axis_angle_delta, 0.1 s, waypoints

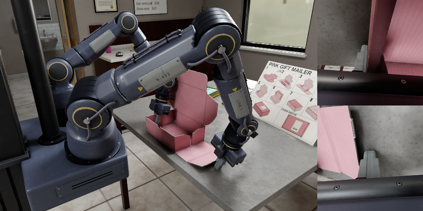R 455 -279 19, 0 38 -93, -1 -93 -38, 0. L 437 128 20, -34 1 -94, -1 -100 0, 9. Base. Camera -94 -783 545, 48 79 -37, 84 -53 -4

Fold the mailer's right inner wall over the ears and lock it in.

right position: 0.2 2.1 2.1; rotation: -0.81 0.01 -0.59 0.1; gripper: 0.0
left position: -0.2 0.2 -0.3; rotation: -0.34 0.94 0.00 1.7; gripper: 0.8
base: 0.0 0.0 0.0
